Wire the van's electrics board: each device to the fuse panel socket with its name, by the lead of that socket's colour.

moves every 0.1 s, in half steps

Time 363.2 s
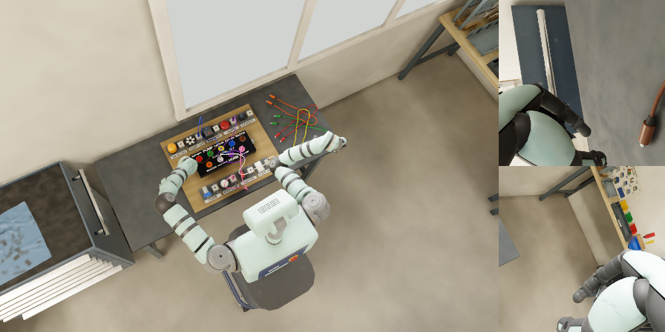C570 R641908420516597480579500562011t513523604i513555605m505537562e569917399 L435950371494572431600501492011t513477605i513444605m506463562e446872339

L500542497499500499500
L501520496
hold
L500498497
hold
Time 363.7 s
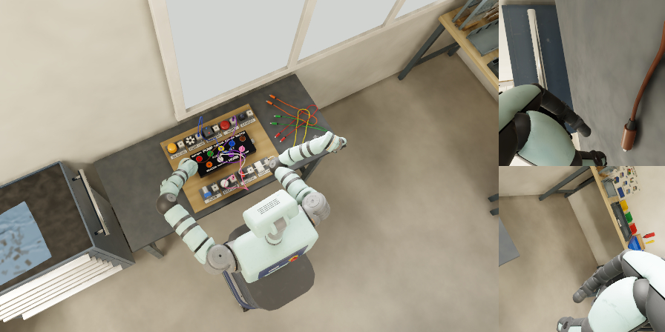C570 R641908419516597480579500562011t513523604i513555605m505537562e569917399 L435954371494572431600500491011t513477605i513444605m506463562e447878340

L500498497
L500508497499498501500
L500520494497496500500
L500532494494494500500
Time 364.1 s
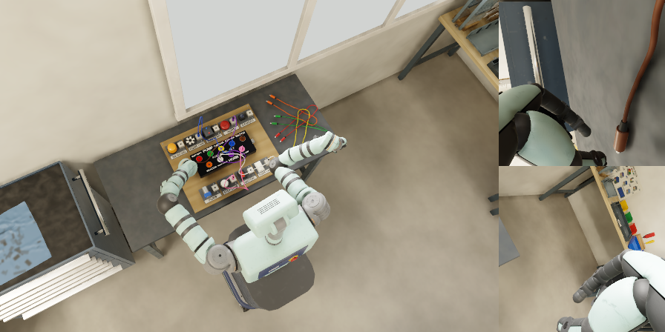C570 R641908419516597480579500562011t513523604i513555605m505537562e569917399 L434958370495571429600500493011t513477605i513444605m506463562e448880340

L501540496494494500500
L501536496
L500524497
L500512497500500500500
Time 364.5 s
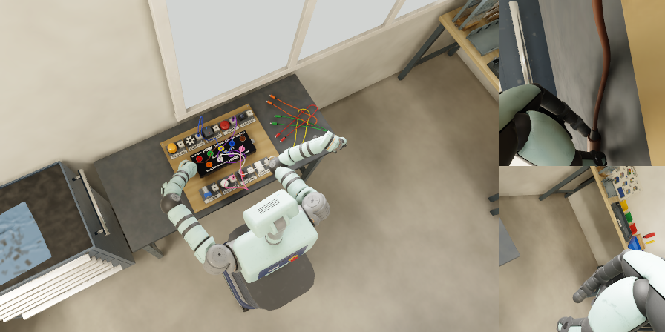C570 R641908420516597480579500562011t513523604i513555605m505537562e569917399 L434965370497569428600500496011t513477605i513444605m506463562e450887342

L500506497
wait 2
Lt501500500
hold
Lt501496500i500503500
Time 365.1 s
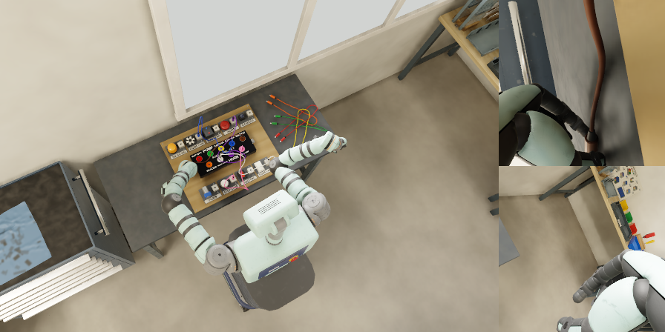C570 R641908419516597480579500562011t513523604i513555605m505537562e569917399 L434966370497569428600500496011t512477605i512444605m506463562e451888342

Lt501494500i500505500
Li501505500
Lt501494500i501506500
Lt501494500i501507500
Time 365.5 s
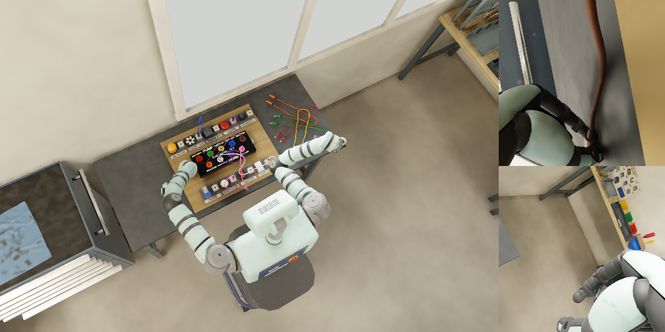C570 R641908420516597480579500562011t513523604i513555605m505537562e569917399 L434966370496569428600500495004t512471605i512446606m506463562e451888342

Lt501494500i501508500
Lt500499500i501509499
Lt501491497i502513496
Lt502483493i504521491m500500497
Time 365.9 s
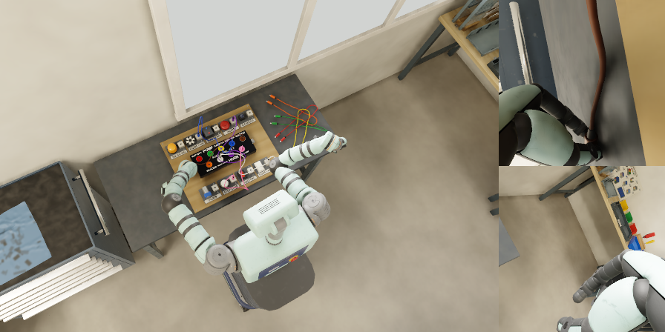C570 R641908420516597480579500562011t513523604i513555605m505537562e569917399 L434965370496569428600501495001t512469605i513448607m506463562e451888342

Lt503476489i505527487
L504500496
L504494496i505528487m500500497
L503486497
